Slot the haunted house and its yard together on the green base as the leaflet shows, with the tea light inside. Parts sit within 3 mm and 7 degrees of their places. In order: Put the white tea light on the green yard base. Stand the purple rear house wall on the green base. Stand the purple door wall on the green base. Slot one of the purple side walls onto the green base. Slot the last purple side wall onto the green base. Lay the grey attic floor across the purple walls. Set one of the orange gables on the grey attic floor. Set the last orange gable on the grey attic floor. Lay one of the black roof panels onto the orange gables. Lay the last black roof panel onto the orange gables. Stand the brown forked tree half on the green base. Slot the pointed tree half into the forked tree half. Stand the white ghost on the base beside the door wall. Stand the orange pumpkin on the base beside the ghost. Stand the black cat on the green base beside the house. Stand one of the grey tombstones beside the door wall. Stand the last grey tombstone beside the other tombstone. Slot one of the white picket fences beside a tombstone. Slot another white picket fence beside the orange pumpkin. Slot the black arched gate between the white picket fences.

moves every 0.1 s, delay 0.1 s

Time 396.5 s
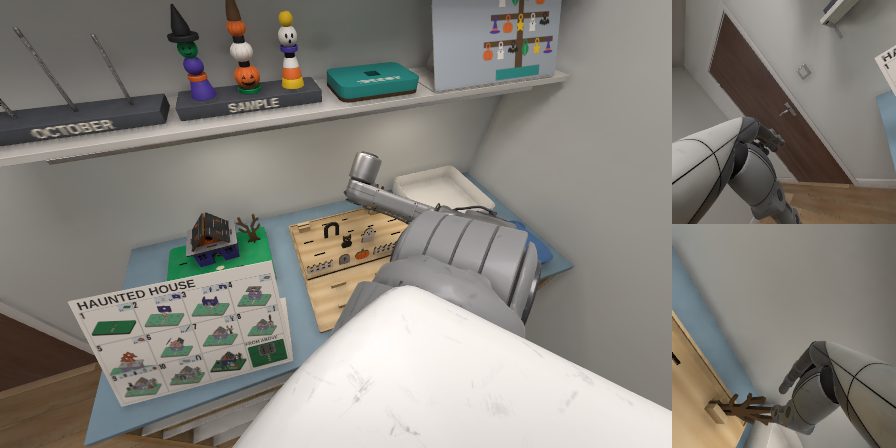C547 R532647439550582527462493592008t516533634i517568635m507547580r489543571e577611340 L352632217461589525575546453104t509510633i525388635m506387635r489387631e430614115 E442547

R500500498e477525488
hold
hold
hold
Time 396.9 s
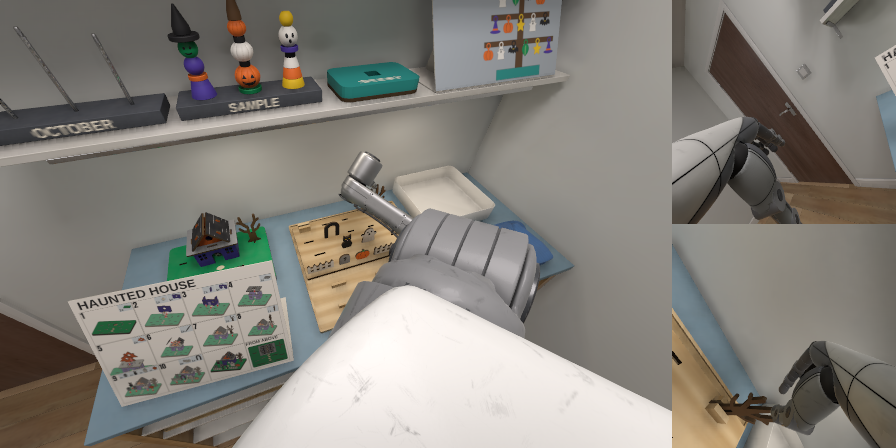C547 R532648439551582527462493592008t516533634i517568635m507547580r489543571e569622334 L352632217461589525575546453104t509510633i525388635m506387635r489387631e431614115 E442547

R501512499501500499500
R501526498
R501531497
R500526498
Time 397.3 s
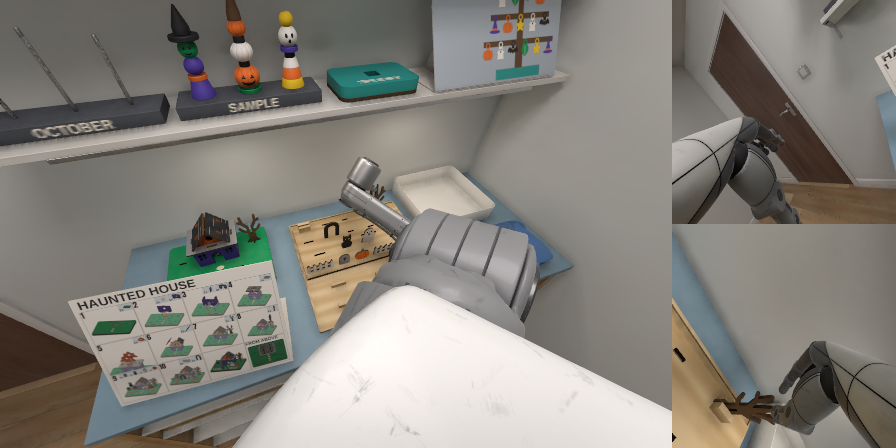C547 R532653439552581527463493592008t516533634i517568635m507547580r489543571e568624333 L352632217461589525575546453104t509510633i525388635m506387635r489387631e430614115 E442547

R500514499
hold
hold
R501499499
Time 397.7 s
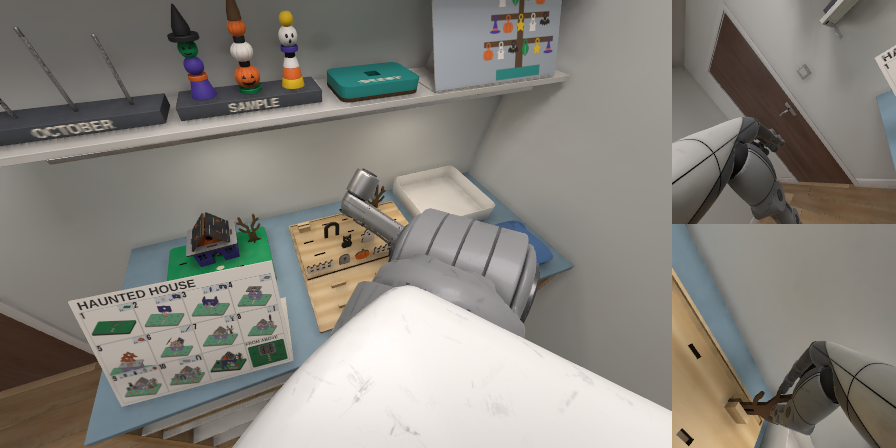C547 R532660438551581527462493592008t516533634i517568635m507547580r489543571e566626331 L352632217461589525575546453104t509510633i525388635m506387635r489387631e431614115 E442547

Rt500501500i500499500
Rt501504500i500496500
R501500499
Rt500504500i500495500
Rt500503500i500495500
Rt500503500i500495500
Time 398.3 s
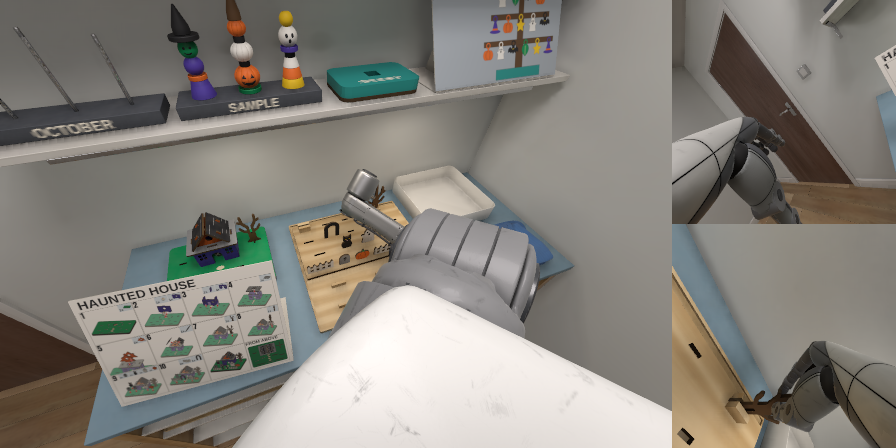C547 R532661438551581527462493592002t516537634i517564635m507547580r489543571e566626330 L352632217461589525575546453104t509510633i525388635m506387635r489387631e431614115 E442547

Rt501503500i501495500
Rt501503500i501495500
Rt500499500i500499500
Rt501511496i502488495m500500499r500500499
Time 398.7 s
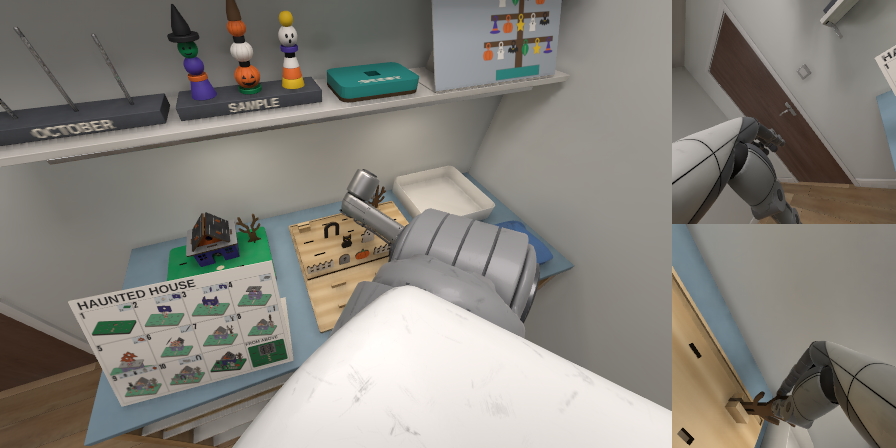C547 R532661438551581527462493592000t517540634i518559636m506547580r489543571e566626330 L352632217461589525575546453104t509510633i525388635m506387635r489387631e431614115 E442547

R501497500t502523490i504477488m500500496r500500497
R501488499t503531486i506470483
R500478499t503529486m500500497r500500497
R498469498t503529486m500500497r500500497
